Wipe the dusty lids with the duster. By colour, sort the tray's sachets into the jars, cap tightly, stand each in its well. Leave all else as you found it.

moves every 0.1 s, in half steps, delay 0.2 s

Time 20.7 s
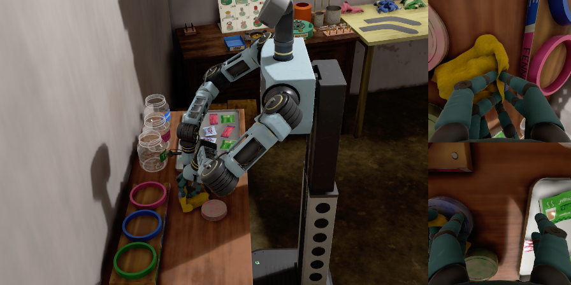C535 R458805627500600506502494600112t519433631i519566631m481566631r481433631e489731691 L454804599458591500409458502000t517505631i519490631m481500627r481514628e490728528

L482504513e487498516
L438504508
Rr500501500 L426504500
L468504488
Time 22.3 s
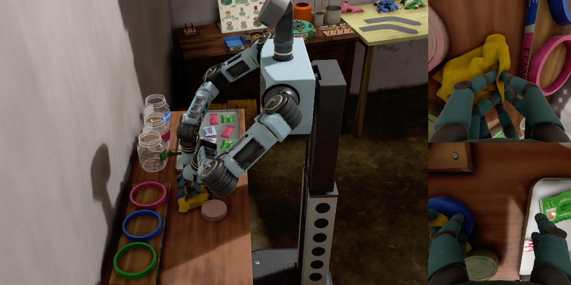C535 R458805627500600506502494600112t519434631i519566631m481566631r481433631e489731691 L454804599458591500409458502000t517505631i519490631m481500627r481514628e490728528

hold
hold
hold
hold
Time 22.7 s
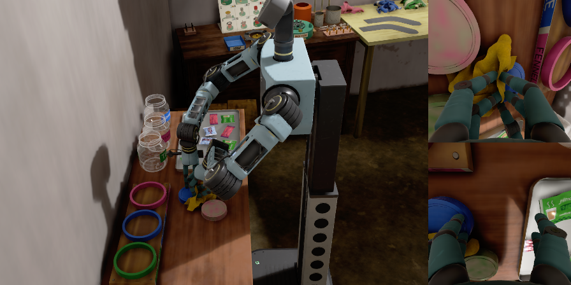C535 R459805627500600507502493600112t519434631i519566631m481566631r481434631e489731691 L464804599458591500409458502000t517505631i519490631m481500627r481514628e492730527

hold
Rt500501501
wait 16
Rt499501500
hold
hold
Rt500501500
Rr500501501
hold
hold
hold
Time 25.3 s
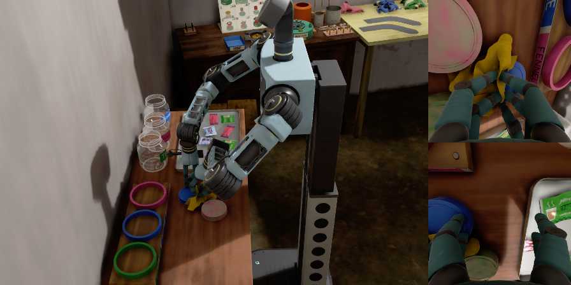C535 R459805627500600506502494600112t518434631i519566631m481566631r481434631e489731691 L465804599458591500409458502000t517505631i519490631m481500627r481514628e492731527

hold
hold
hold
hold
Rt500501501
hold
hold
hold
hold
Rr500501500
hold
hold
hold
Rt501501500
hold
hold
hold
Rt500501501
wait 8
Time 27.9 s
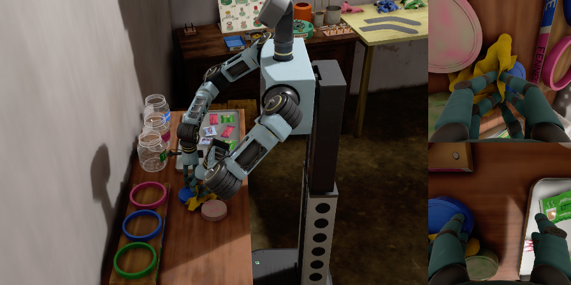C535 R459805627499600506502494600112t518434631i519566631m481566631r481434631e489731691 L465804599458591500409458502000t517505631i519490631m481500627r481514628e492730527

Rt499502500
hold
hold
Rt500501500
hold
hold
hold
Rt500501501
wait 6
L507496499
L513486497502500499500
L520466496500500494500
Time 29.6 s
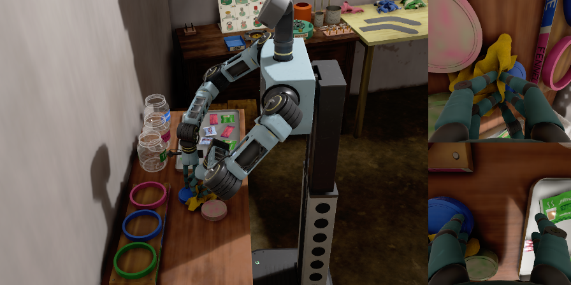C535 R459805627500600506502494600112t519434631i519566631m481566631r481434631e489731691 L465804599458591500409458502000t517505631i519490631m481500627r481514628e492730527

L527446495500500487500
L534430497500500476500
L537422500500500466500e482464489
R501498502 L538416502499500459500
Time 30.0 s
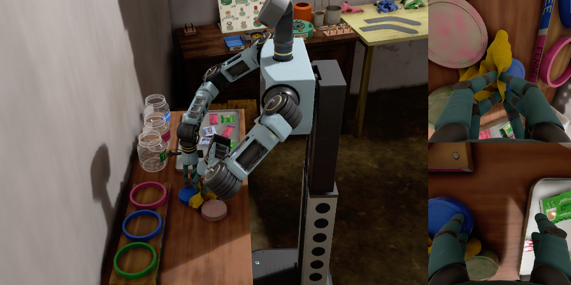C535 R459805627500600507502494600112t519434631i519566631m481566631r481434631e489731691 L469796599464593501407464502000t517505631i519490631m481500627r481514628e492728524

R501488502 L537416500499500456500
R505472503 L537420500498500457500
R514458504 L531430502497500463500
R537458513 L516448513498500473500
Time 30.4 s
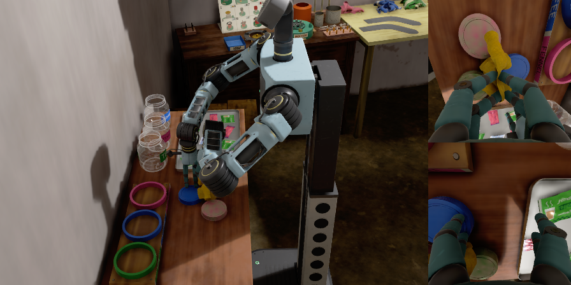C535 R458804627500600508502492600112t518434631i519566631m481566631r481434631e489731691 L475784599484599501401484502000t517505631i519490631m481500627r481514628e490723523

R564466522t500499500r500499500 L497468527498500483500
R590478534 L469484547
R608486540 L453494562
R613490543 L451498560
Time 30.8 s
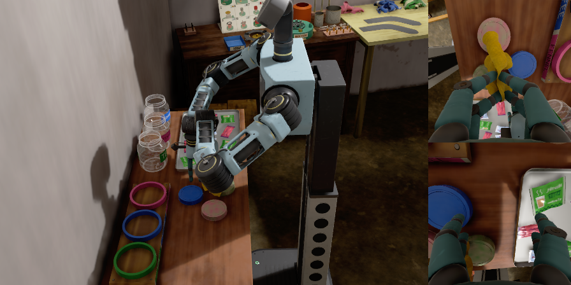C535 R465797629499600508502492600112t519434631i519566631m481566631r481434631e489729695 L477776601499600500400499502000t517505631i519490631m481500627r481514628e487720525

R610492540 L462498548
R591494533 L479500528
R568496521
R540498510 L498500501
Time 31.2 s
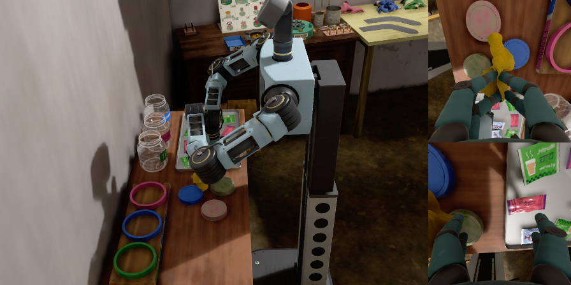C535 R483795636499600508502492600112t518434631i519566631m481566631r481434631e494730705 L469776611501600499400501502000t517505631i519490631m481500627r481514628e482720535

hold
hold
hold
hold
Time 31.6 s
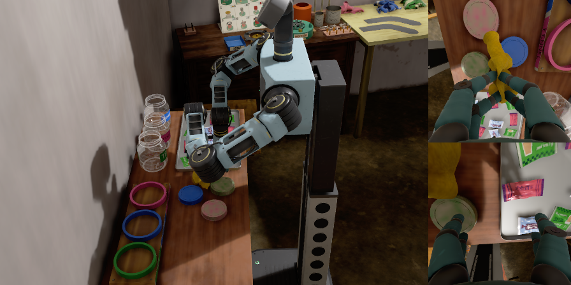C535 R490795638499600508502492600112t518434631i519566631m481566631r481434631e497731709 L468776611500600500400500502000t517505631i519490631m481500627r481514628e481721536

hold
hold
hold
R502500499 L503500497
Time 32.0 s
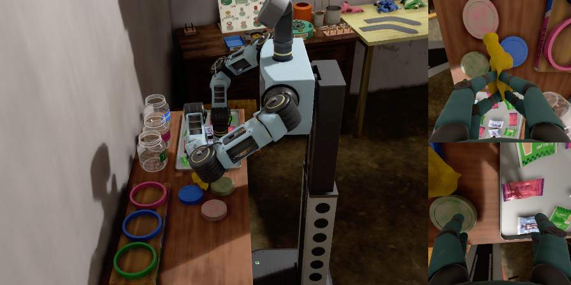C535 R490795638500600509502491600112t519434631i519566631m481566631r481434631e497731709 L468776611500600500400500502000t517505631i519490631m481500627r481514628e481721536

hold
R502500499
hold
hold
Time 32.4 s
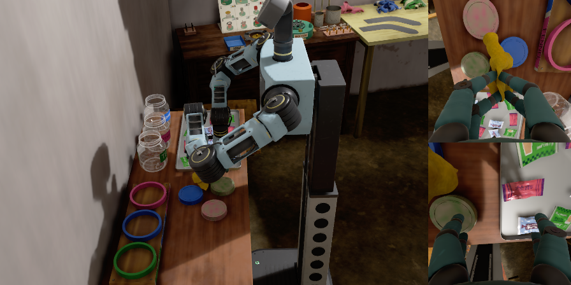C535 R490795638500600509502491600112t518434631i519566631m481566631r481434631e497731709 L468776611500600500400500502000t517505631i519490631m481500627r481514628e481721536

hold
hold
hold
hold
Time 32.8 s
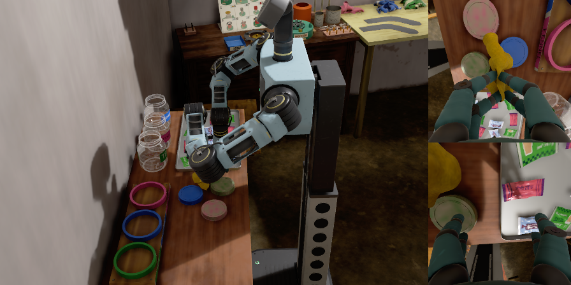C535 R490795638500600509502491600112t519434631i519566631m481566631r481434631e497731709 L468776611500600500400500502000t517505631i519490631m481500627r481514628e481721536

hold
hold
hold
hold
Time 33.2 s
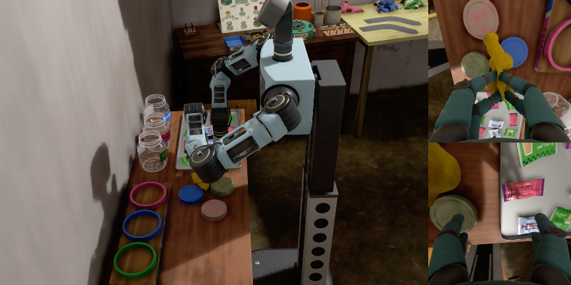C535 R490795638500600509502491600112t518434631i519566631m481566631r481434631e497731709 L468776611500600500400500502000t517505631i519490631m481500627r481514628e481721536

hold
hold
R502526499 L513520500501500489500
R502550499 L524544500500500479500
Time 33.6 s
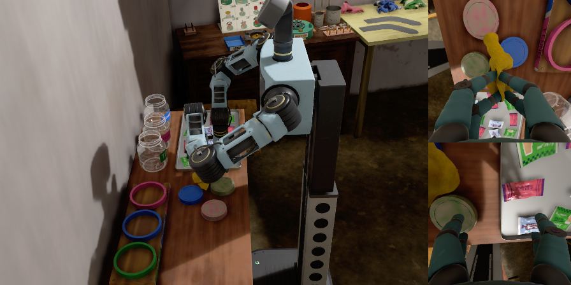C535 R490795638500600509502491600112t518434631i519566631m481566631r481434631e497731709 L468776611500600500400500502000t517505631i519490631m481500627r481514628e481721536

R502560499 L534566500500500469500
R503550500 L540576500500500463500
R503530500 L543580500499500462500
L543582500499500462500
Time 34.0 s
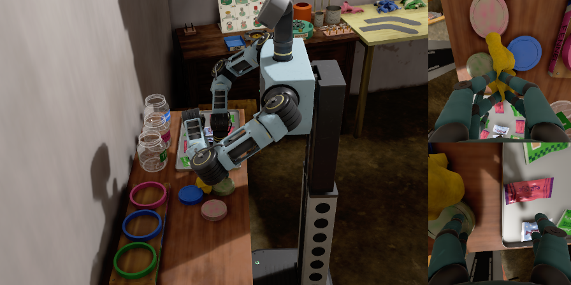C535 R490803638500600509502491600112t519434631i519566631m481566631r481434631e498733708 L472784611513599499401513502000t517505631i519490631m481500627r481514628e483724537

L543580500499500462500
Rt500501500r500501500 L538576499500500466500
L531562497500500479500
Rt500501500 L527544495501500489500
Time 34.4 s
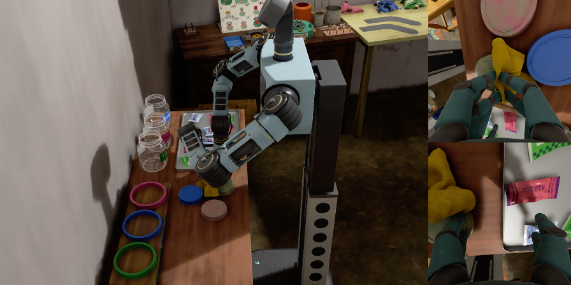C535 R490805638499600507502493600112t518433631i519566631m481566631r481433631e499733708 L480798612536593499407536502000t517505631i519489631m481500627r481514628e485730541

Rr500502500 L543524498
R503506500 L561510498
Rt500501500 L583510495
Rr500502501 L582510491r500472484
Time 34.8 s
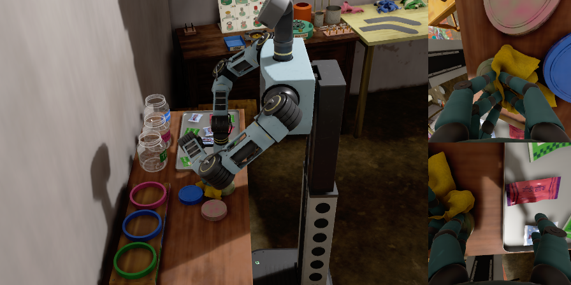C535 R490805638499600507502493600112t518434631i519566631m481566631r481433630e499733708 L487804611543590500410543502000t517505631i519489631m481500627r481514628e488735542

L537508484
L482508479
Rr500502502 L441508490
Rt500502501 L430508505
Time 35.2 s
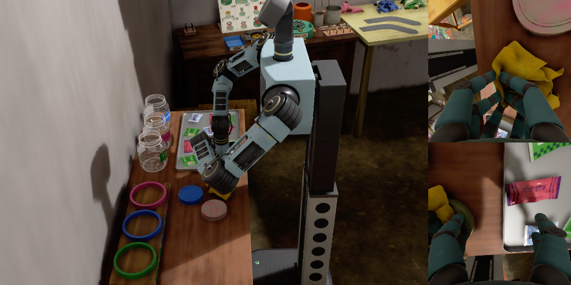C535 R490805638499600506502494600112t519433630i519566631m481566631r481433630e499733708 L494804610543590500410543502000t517505631i519489631m481499627r481513628e490736539

Rr500503502 L471506512r500474485
L522504510
L565504502
L574504494
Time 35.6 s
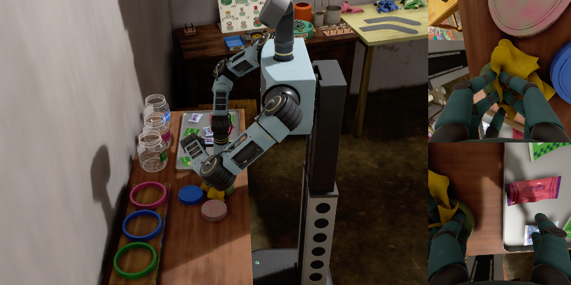C535 R490805638500600506502494600112t519434631i519566631m481566631r481434631e499733708 L487805611543590499410543502000t517504631i519489631m481497628r481511627e488735542

L534504484
Rt500501501r500503501 L480504480
L440504491
L427504507
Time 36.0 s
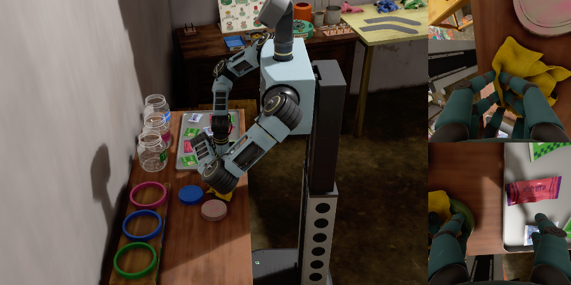C535 R490805638500600506502494600112t519434631i519566631m481566631r481433631e499733708 L495805610543590499410543502000t517504631i519489631m481497628r481511627e490736539

L470504515
L520504512
L565504502
L576504493m500528479
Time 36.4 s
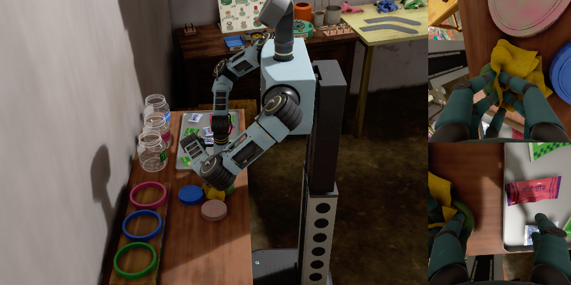C535 R490805638500600506502494600112t519434631i519566631m481566631r481434631e499733708 L487805611543590499410543502000t517504631i519489631m481497628r481511627e488735542

L534504484
L480504480
Rr500503501 L438504492
L423504508
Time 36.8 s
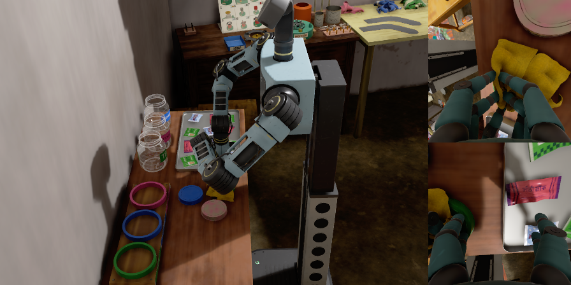C535 R490805638499600506502494600112t519434631i519566631m481566631r481434631e499733708 L495805610543590499410543502000t517504631i519489631m481497628r481511627e490736539

L441504514
hold
hold
hold
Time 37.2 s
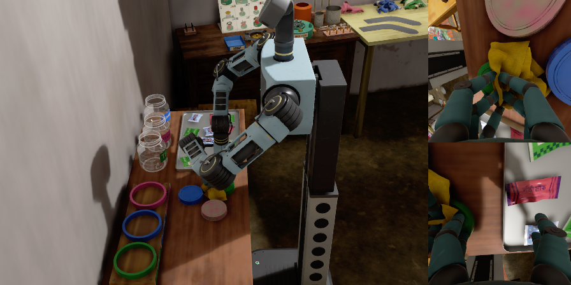C535 R490805638499600506502494600112t519434631i519566631m481566631r481434631e499733708 L485805611544590499410544502000t517504631i519489631m481496628r481511627e488734543

hold
Rr500503501
Rt500501500
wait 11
Rr500504502 L493496498
L489486496500500503500
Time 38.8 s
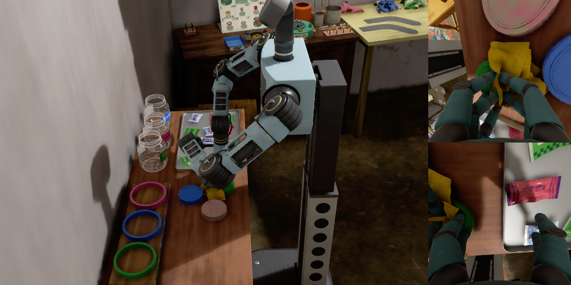C535 R490805638499600506502494600112t519434631i519566631m481566631r481434631e499733708 L484805611543590499410543502000t517504631i519489631m481496628r481511627e488734543

L480468496500500506500
L476448497500500513500
L470434499500500521500
L466424500500500531500
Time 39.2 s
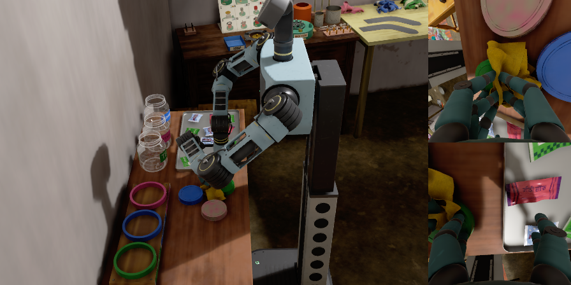C535 R490805638500600506502494600112t519434631i519566631m481566631r481434631e499733708 L481802611541591499409541502000t517504631i519489631m481497628r481511627e487733543

R501498502 L463420500500500537500
R500488500 L462418501501500541500
R499472496 L464422502501500538500
R498458486r500503501 L467428502502500536500
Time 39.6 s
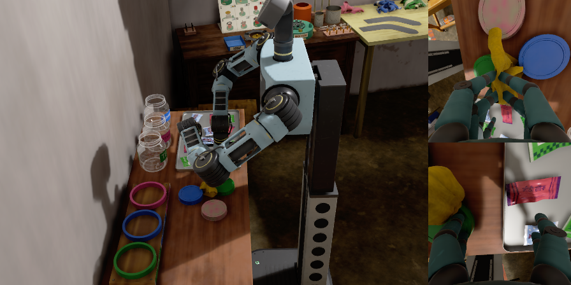C535 R490804638500600507502493600112t519434631i519566631m481566631r481434631e499733708 L475789611524597499403524502000t517505631i519489631m481497628r481511627e484727539

R493458461t500499500r500499499 L474444494501500528500
R487466435r500497499 L480462480501500520500
R477478406 L481480453499500511500
R475484387r500498499 L480492425
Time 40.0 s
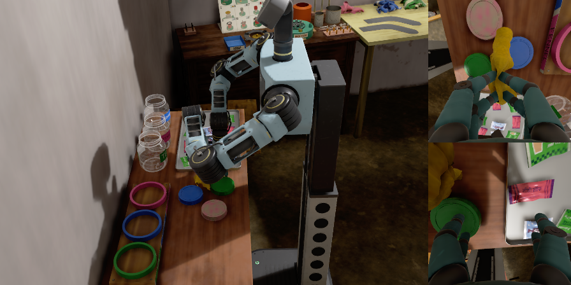C535 R489798634500600508502492600112t519434631i519566631m481566631r481437632e497732706 L469777611504600500400504502000t517505631i519490631m481497628r481511627e482721536

R473490379 L476498402
R474490383 L473500389
R480492406 L473500386
R488494434 L477500393
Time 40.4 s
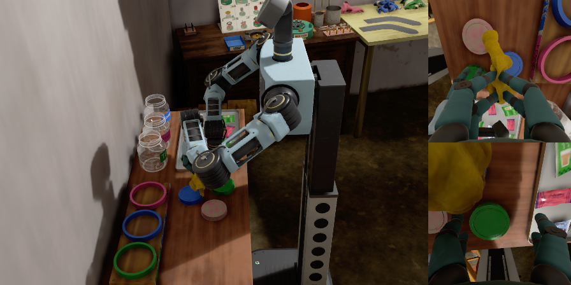C535 R484796616500600509502491600112t519434631i519566631m481566631r481434631e491734689 L465776598501600500400501502000t517505631i519490631m481497628r481511627e485718526

R494498466 L481500416
R497498487 L487500442
L492498470
hold
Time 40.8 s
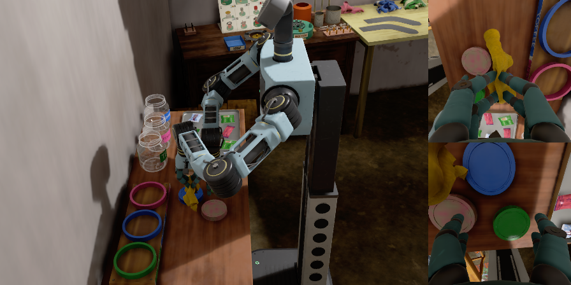C535 R482795604500600509502491600112t519434631i519566631m481566631r481434631e489734676 L460776580501600500400501502000t517505631i519490631m481497628r481511627e493714513

hold
L503500500
hold
hold
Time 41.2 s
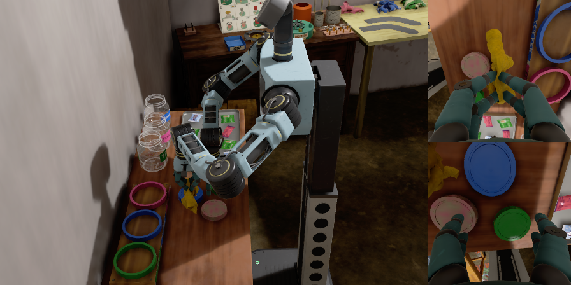C535 R481795604500600509502491600112t519434631i519566631m481566631r481434631e489734675 L460776577501600500400501502000t517505631i519490631m481497628r481511627e495713510

hold
R503500503
R501500504 L502498506
hold
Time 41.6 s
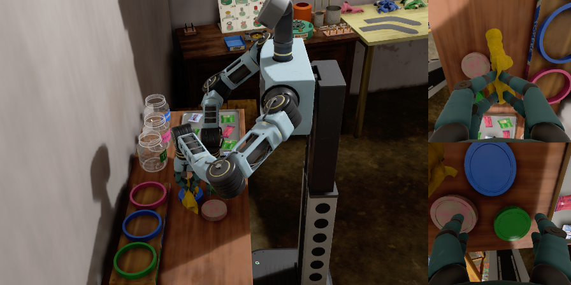C535 R481795604500600509502491600112t519434631i519566631m481566631r481434631e489734675 L460776577501600500400501502000t517505631i519490631m481497628r481511627e495713510

R503500503 L501498504
R503500503
hold
hold
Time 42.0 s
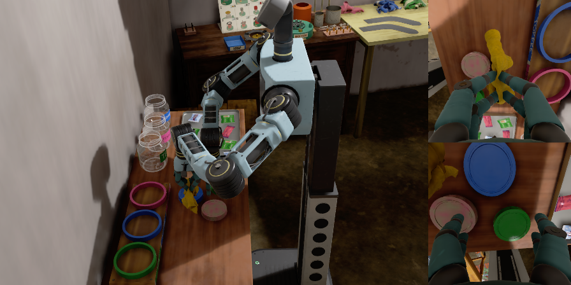C535 R481795604500600509502491600112t519434631i519566631m481566631r481434631e489734676 L460776577501600500400501502000t517505631i519490631m481497628r481511627e495713511

hold
hold
hold
hold
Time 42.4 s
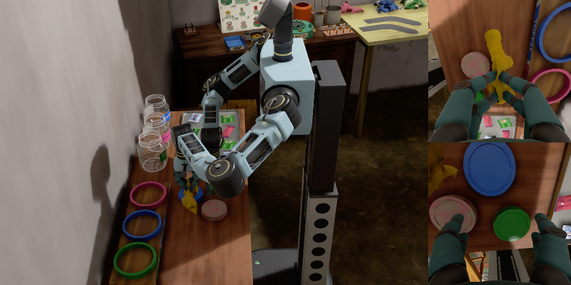C535 R481795604500600509502491600112t519434631i519566631m481566631r481434631e489734676 L460776577501600500400501502000t517505631i519490631m481497628r481511627e495713511

hold
R503526503 L513520502499500490500
R503550503 L524544503500500479500
R503560503 L535566504500500469500
R503550503e516520494 L539576503498500464500
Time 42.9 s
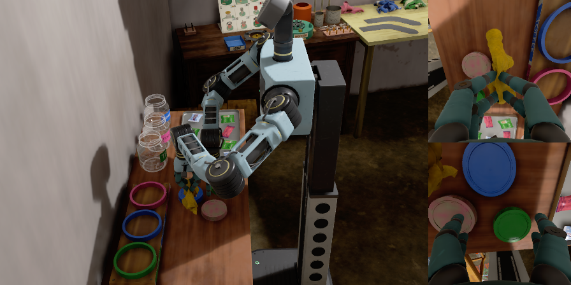C535 R481797605500600509502491600112t519434631i519566631m481566631r481434631e489734676 L460778577504600499400504502000t517505631i519490631m481497628r481511627e495714511

R503530503 L542580503499500462500
R504514502 L542580503499500462500
L542580503500500463500
Rt500501500 L538576502498500467500
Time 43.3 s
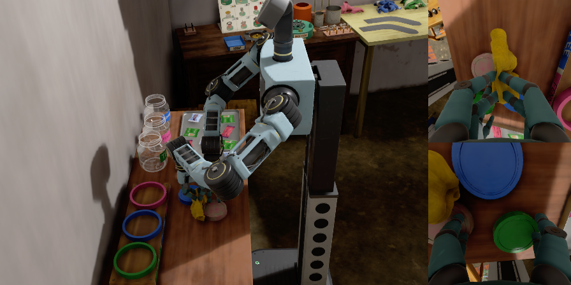C535 R481805605500600508502492600112t519433631i519566631m481566631r481434631e491737675 L467791578525597499403525502000t517505631i519489631m481497628r481511627e494719515

L530562498499500477500
L527544498
L543524498
Rr500500501 L562510499e517498477
